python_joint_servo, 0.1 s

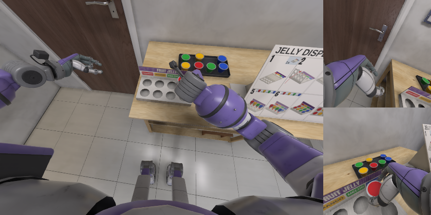R joints 54 28 -56 123 -6 -103 119, 487 -83 93, 43 31 -85, 59 -81 0, 30, tips 15 15 124, 15 75 125, 6 45 63, -10 43 55. L joints 24 84 -23 110 80 -13 64, 497 308 142, 27 -74 -61, -91 -40 8, 22, tips 15 -21 124, 15 -73 125, 7 -43 74, -10 -41 66. Torso joints 443. Base. Head 3 65. Camera 143 4 504, 43 3 -90, 6 -100 0
right.servo_j([0.945, 0.487, -0.982, 2.150, -0.106, -1.801, 2.074])
right.gripper.move(0.030)
right.move_thumb(0.015, 0.015, 0.124)
right.move_index(0.015, 0.075, 0.125)
right.move_middle(0.006, 0.045, 0.063)
right.move_ring(-0.010, 0.043, 0.055)
left.servo_j([0.424, 1.470, -0.408, 1.921, 1.395, -0.224, 1.120])
left.gripper.move(0.022)
left.move_thumb(0.015, -0.021, 0.124)
left.move_index(0.015, -0.073, 0.125)
left.move_middle(0.007, -0.043, 0.074)
left.move_ring(-0.010, -0.041, 0.066)
torso.move(0.443)
base.move(0.000, 0.000, 0.000)
head.move(0.060, 1.127)

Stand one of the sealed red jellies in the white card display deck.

right.servo_j([1.003, 0.304, -1.054, 2.027, -0.171, -1.861, 2.084])
right.gripper.move(0.015)
right.move_thumb(0.016, 0.027, 0.122)
right.move_index(0.016, 0.063, 0.123)
right.move_ring(-0.010, 0.043, 0.056)
left.servo_j([0.423, 1.474, -0.407, 1.923, 1.397, -0.221, 1.121])
left.gripper.move(0.023)
left.move_middle(0.006, -0.044, 0.074)
